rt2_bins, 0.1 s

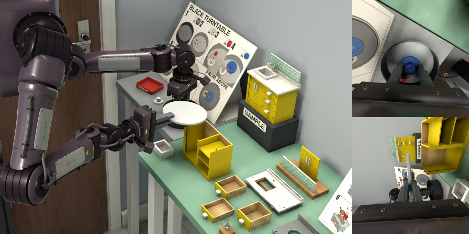R 427 -96 174, 93 34 -11, -10 -4 -99, 7. L 554 122 42, 0 0 -100, -84 -54 0, 36. Base. Camera -81 -1435 1154, 30 77 -56, 94 -35 3

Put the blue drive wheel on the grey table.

0 128 128 128 128 128 128 255 128 128 128 128 128 128 255 128 128 128
